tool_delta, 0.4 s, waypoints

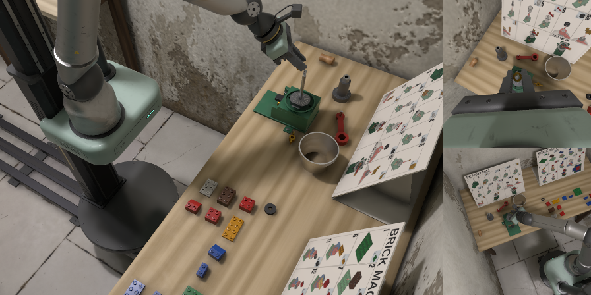R 183 764 810, 66 75 -2, -3 -1 -100, 19. Camera 1765, -2 82 58, 100 3 0

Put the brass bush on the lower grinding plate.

R501500521500500499481
